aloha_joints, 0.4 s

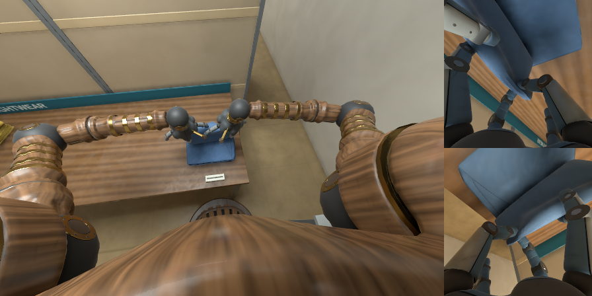R joints 52 68 -108 130 41 -82 70, 571 -107 169, 37 11 -92, 91 18 38, 3, tips 0 -13 175, 116 0 177, 0 10 174, -122 0 175. L joints 44 72 -109 128 41 -90 99, 575 109 169, 38 5 -92, -91 -18 -38, 4, tips 0 12 175, 115 0 177, 0 -12 175, -115 0 177. Torso joints 447. Base. Camera 99 -10 871, 44 -7 -89, -16 -99 0
[0.770, 1.248, -1.901, 2.236, 0.720, -1.562, 1.733, 0.02, 0.000, 0.012, 0.175, 0.115, 0.000, 0.177, 0.000, -0.012, 0.175, -0.115, 0.000, 0.177, 0.915, 1.179, -1.887, 2.268, 0.714, -1.424, 1.225, 0.02, 0.000, -0.013, 0.175, 0.116, 0.000, 0.177, 0.000, 0.010, 0.174, -0.122, 0.000, 0.175, 0.447, 0.000, 0.000, 0.000]

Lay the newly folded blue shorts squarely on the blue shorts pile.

[0.790, 1.213, -2.004, 2.284, 0.609, -1.562, 1.800, 0.00, 0.000, -0.009, 0.161, 0.115, 0.000, 0.177, 0.000, 0.019, 0.151, -0.115, 0.000, 0.177, 0.959, 1.135, -2.001, 2.317, 0.578, -1.416, 1.271, 0.00, 0.000, 0.006, 0.162, 0.116, 0.000, 0.176, 0.000, -0.019, 0.151, -0.122, 0.000, 0.175, 0.446, 0.000, 0.000, 0.000]
